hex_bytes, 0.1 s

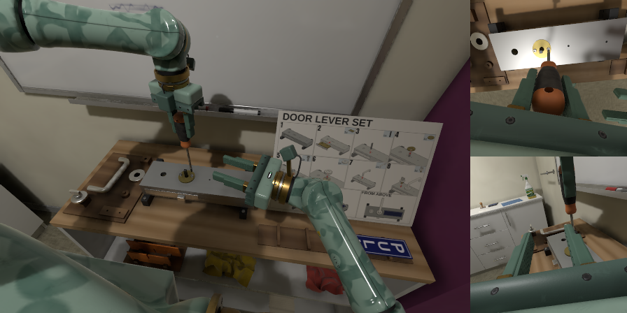R -23 361 338, -92 1 39, 39 -3 92, 44. L -126 327 437, 0 100 0, 89 0 -46, 33. Base. Camera 584, 1 69 72, 100 -1 0

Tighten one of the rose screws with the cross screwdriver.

8008008008008008009AA7FE7FC80280180153FFFF800800800
